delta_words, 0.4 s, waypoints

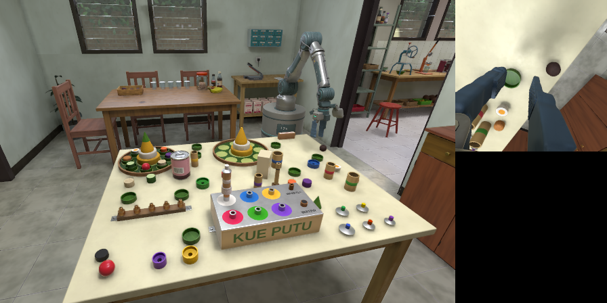R 581 564 1367, 4 100 -7, 91 0 42, 45. Base. Camera 694, 1 45 89, 100 -1 0

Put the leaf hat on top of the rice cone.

R left 1 tipaway 0 B549389500
